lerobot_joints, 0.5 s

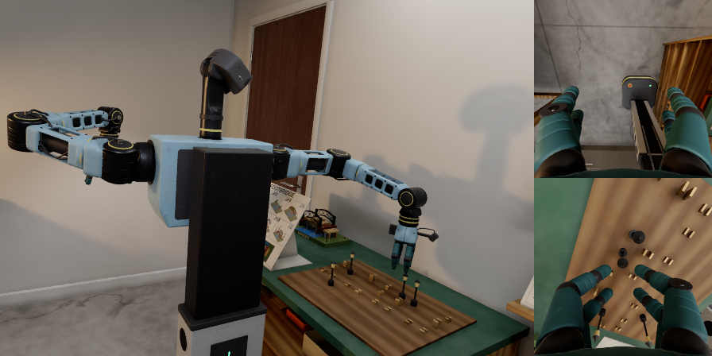R joints 96 82 95 91 90 78 -112, -209 -579 123, 0 0 -100, -49 87 0, 30, tips 19 -23 131, 19 23 131, -19 23 131, -19 -23 131. L joints 106 53 -92 107 -78 97 -35, 449 208 280, 0 0 -100, 0 -100 0, 112, tips 19 66 131, 19 -66 131, -19 -66 131, -19 66 131. Torso joints 777. Base. Camera -912 398 567, 84 -52 -18, -51 -85 9
{"right_j1.pos": 96.3, "right_j2.pos": 81.6, "right_j3.pos": 95.2, "right_j4.pos": 91.3, "right_j5.pos": 89.5, "right_j6.pos": 78.3, "right_j7.pos": -112.4, "right_grip.pos": 27, "right_thumb_x.pos": 18.8, "right_thumb_y.pos": -22.9, "right_thumb_z.pos": 131.0, "right_index_x.pos": 18.6, "right_index_y.pos": 23.0, "right_index_z.pos": 130.9, "right_middle_x.pos": -18.6, "right_middle_y.pos": 22.7, "right_middle_z.pos": 131.1, "right_ring_x.pos": -18.6, "right_ring_y.pos": -22.5, "right_ring_z.pos": 131.2, "left_j1.pos": 105.9, "left_j2.pos": 52.9, "left_j3.pos": -92.1, "left_j4.pos": 106.8, "left_j5.pos": -77.7, "left_j6.pos": 97.4, "left_j7.pos": -35.4, "left_grip.pos": 100, "left_thumb_x.pos": 18.6, "left_thumb_y.pos": 66.1, "left_thumb_z.pos": 131.1, "left_index_x.pos": 18.6, "left_index_y.pos": -66.1, "left_index_z.pos": 131.0, "left_middle_x.pos": -18.6, "left_middle_y.pos": -66.1, "left_middle_z.pos": 131.0, "left_ring_x.pos": -18.6, "left_ring_y.pos": 66.1, "left_ring_z.pos": 131.0, "t1.pos": 776.8, "forward.pos": 0.0, "left.pos": 0.0, "turn_left.pos": 0.0}

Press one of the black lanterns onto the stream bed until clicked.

{"right_j1.pos": 102.4, "right_j2.pos": 86.8, "right_j3.pos": 103.1, "right_j4.pos": 85.9, "right_j5.pos": 87.5, "right_j6.pos": 64.5, "right_j7.pos": -111.7, "right_grip.pos": 26, "right_thumb_x.pos": 18.8, "right_thumb_y.pos": -22.7, "right_thumb_z.pos": 130.8, "right_index_x.pos": 18.6, "right_index_y.pos": 22.6, "right_index_z.pos": 130.9, "right_middle_x.pos": -18.6, "right_middle_y.pos": 23.3, "right_middle_z.pos": 130.9, "right_ring_x.pos": -18.6, "right_ring_y.pos": -23.5, "right_ring_z.pos": 131.1, "left_j1.pos": 105.9, "left_j2.pos": 52.9, "left_j3.pos": -92.1, "left_j4.pos": 106.7, "left_j5.pos": -77.7, "left_j6.pos": 97.4, "left_j7.pos": -35.5, "left_grip.pos": 100, "left_thumb_x.pos": 18.6, "left_thumb_y.pos": 66.1, "left_thumb_z.pos": 131.0, "left_index_x.pos": 18.6, "left_index_y.pos": -66.1, "left_index_z.pos": 131.0, "left_middle_x.pos": -18.6, "left_middle_y.pos": -66.1, "left_middle_z.pos": 131.0, "left_ring_x.pos": -18.6, "left_ring_y.pos": 66.1, "left_ring_z.pos": 131.0, "t1.pos": 776.8, "forward.pos": 0.3, "left.pos": 0.0, "turn_left.pos": 0.0}
